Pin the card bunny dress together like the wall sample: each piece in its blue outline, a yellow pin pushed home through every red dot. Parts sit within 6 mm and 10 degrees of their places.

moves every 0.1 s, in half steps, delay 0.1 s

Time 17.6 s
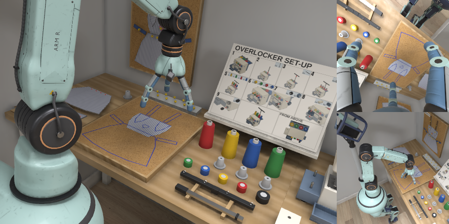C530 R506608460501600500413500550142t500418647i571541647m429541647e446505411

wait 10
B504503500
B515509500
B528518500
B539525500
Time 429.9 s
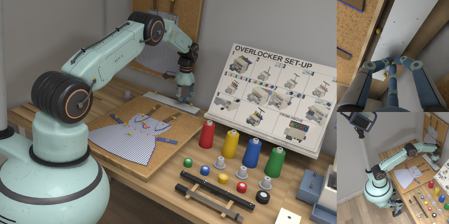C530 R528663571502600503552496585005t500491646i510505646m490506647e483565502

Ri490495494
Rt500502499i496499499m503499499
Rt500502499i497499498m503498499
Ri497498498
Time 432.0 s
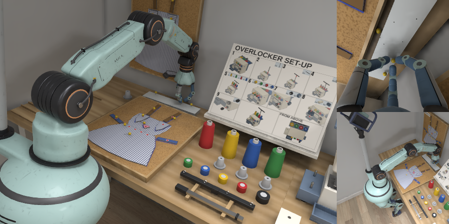C530 R528662571502600503552496585017t500483646i514508646m486508646e483565502

R498504499
R500508497
hold
hold
Ri499499500m501499500
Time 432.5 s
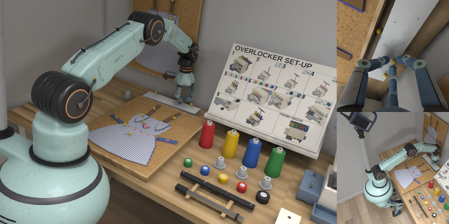C530 R528663570502600503552496585018t500483646i515509647m486508646e483565502

Rt500504500i496497500m504498500
hold
Rt500504500i495497500m504498500
Rt500504500i495497500m504497500
Rt500504501i499500500m504497500
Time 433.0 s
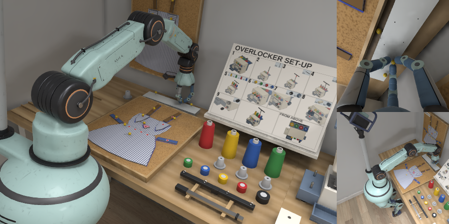C530 R528663570502600503552496585009t500487646i511506647m489506647e483565502

Rt500504500m500500499
Rt500501500i497499499m502499499
Rt500502498i492496496m507497497
Rt500505497i488493494m511494495
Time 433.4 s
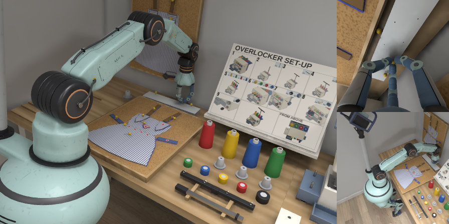C530 R528663570502600503552496585007t500490647i511506647m489506647e483565502

Rt500508496i487493493m513493493
hold
hold
hold
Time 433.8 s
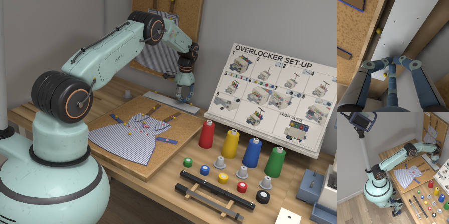C530 R528663570502600503552496585004t500490646i509504647m490504647e483565502

Rt500505497i491496495m509496495
Rt500501499i497499499m503499499
Rt500499500i501501500m499501500
Rt500497500i503502500m497502500
Rt500495500i505503500m495503500
Rt500494500i505503499m495503499
Ri503503500m497502500
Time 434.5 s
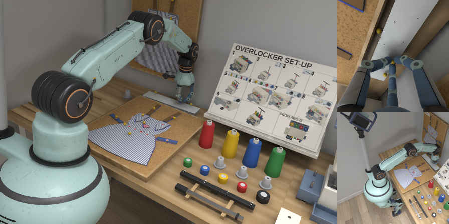C530 R528663570502600503552496585012t500486646i513506647m487507647e483565502

R500500500m499501500
Ri500501500m501501500
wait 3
R500502500
hold
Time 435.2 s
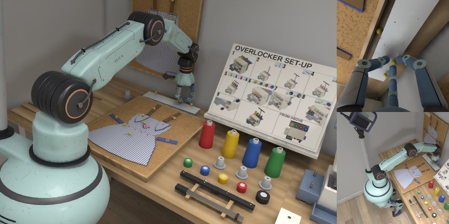C530 R528663570502600503552496585018t500483646i515508647m486509647e483565502

hold
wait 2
R500498500
hold
hold
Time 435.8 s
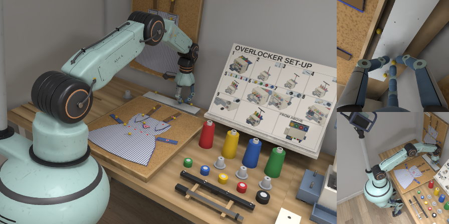C530 R528663570502600503552496585018t500483646i515508647m486509647e483565502

hold
hold
R500502500
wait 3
Rt500504500i496498500m504497500
hold
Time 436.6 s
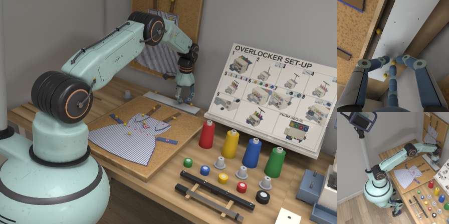C530 R528664570502600503552496585017t500484646i514508647m486508647e483565502

Rt500504500i496498500m504497500
Rt500504500i495497500m505497500
Rt500504500i498499500m503499500
Rt500504500i500500499m501500499
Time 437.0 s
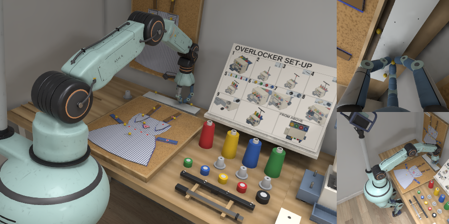C530 R528663570502600503552496585008t500489646i511506647m489505648e483565502

Rt500501500i498499499m503499499
Rt500502498i493496496m507496496
Rt500505497i488494494m511493494
R500500500t500508496i486493493m513493493
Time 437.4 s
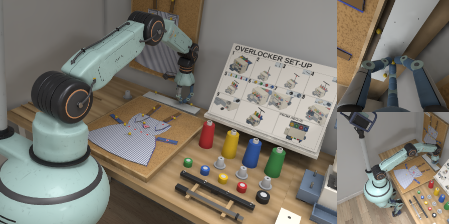C530 R528664570502600503552496585006t500490646i510505647m490505647e483565502

hold
Ri488494494
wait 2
Rt500504498i494497497m506497497
Rt500500499i499500500m500499500
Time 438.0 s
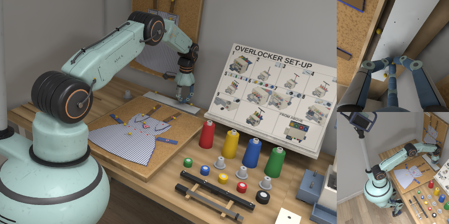C530 R528663570502600503552496585005t500490646i510505647m490504647e483565502

Rt500498500i502501500m498501500
Rt500496500i504502500m497502500
Rt500496500m496502499
Ri503502500
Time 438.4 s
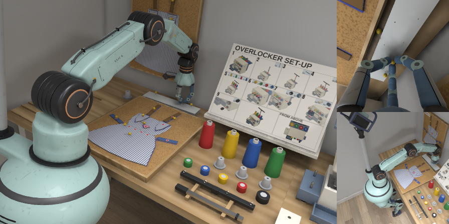C530 R528663570502600503552496585012t500486646i513506647m488506647e483565502

Rt500498500m498502500
hold
Rt500499500
R500498500m500501500
